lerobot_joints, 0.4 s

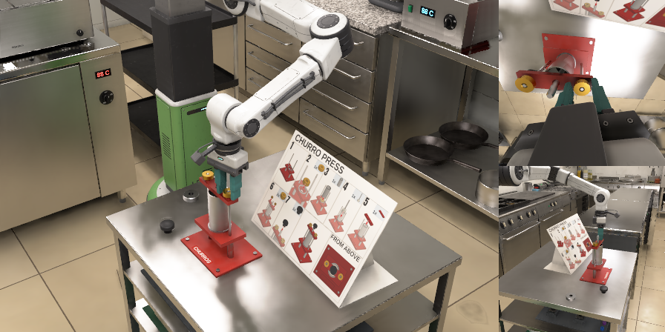R joints -7 89 112 92 -88 -68 167, 697 -298 1044, 0 0 -100, 96 29 0, 36. Torso joints 606. Base. Camera 1837 -976 1949, -71 46 -53, 55 83 -1
{"j1.pos": -6.7, "j2.pos": 89.4, "j3.pos": 111.5, "j4.pos": 92.3, "j5.pos": -88.5, "j6.pos": -68.5, "j7.pos": 167.2, "grip.pos": 39, "t1.pos": 606.5, "forward.pos": 0.0, "left.pos": 0.0, "turn_left.pos": 0.0}

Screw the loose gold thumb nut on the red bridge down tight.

{"j1.pos": -6.8, "j2.pos": 89.3, "j3.pos": 111.4, "j4.pos": 92.2, "j5.pos": -88.4, "j6.pos": -68.5, "j7.pos": 128.5, "grip.pos": 39, "t1.pos": 607.4, "forward.pos": -0.1, "left.pos": 0.0, "turn_left.pos": 0.0}
